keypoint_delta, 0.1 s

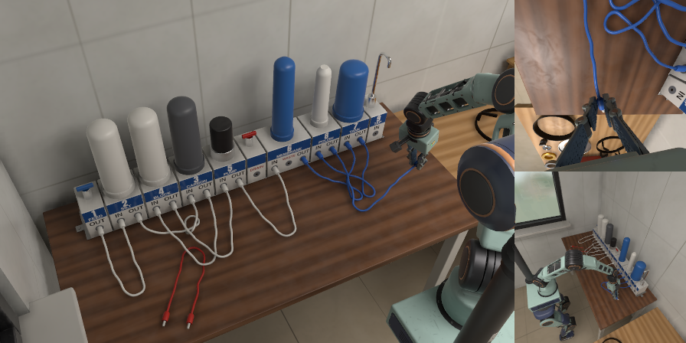R 485 1189 1130, 21 95 21, -69 0 72, 14. Base. Camera 1298, -1 74 68, 100 1 0

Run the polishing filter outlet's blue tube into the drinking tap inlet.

R497489516479500524493500496 B500500500
